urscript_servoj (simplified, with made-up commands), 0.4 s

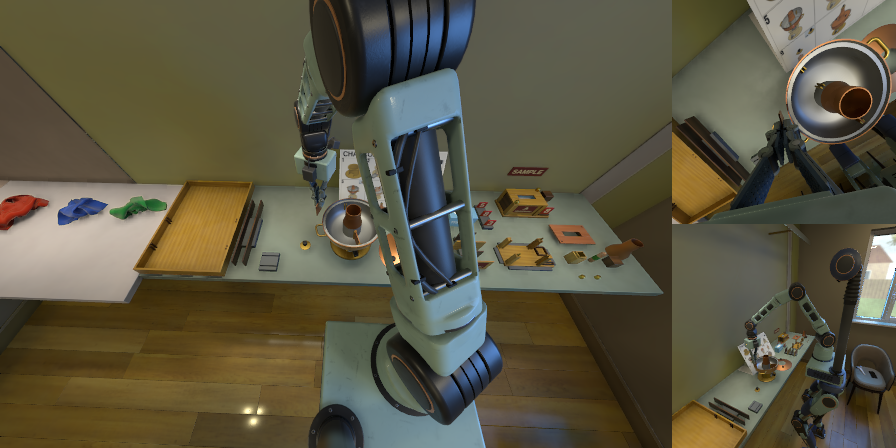R joints -35 30 -12 103 8 49 39, 469 216 950, 0 0 -100, -33 -95 0, 1. Torso joints 367. Base. Camera -7 138 1493, 58 3 -81, 5 -100 0
servoj([-0.6162, 0.5200, -0.2046, 1.7897, 0.1366, 0.8471, 0.6788])
rq_move(252)
set_torso([0.367])
set_base([0.000, 0.000, 0.0000])

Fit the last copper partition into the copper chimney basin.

servoj([-0.4713, 0.5224, -0.1437, 1.7790, 0.0925, 0.8477, 0.3176])
rq_move(255)
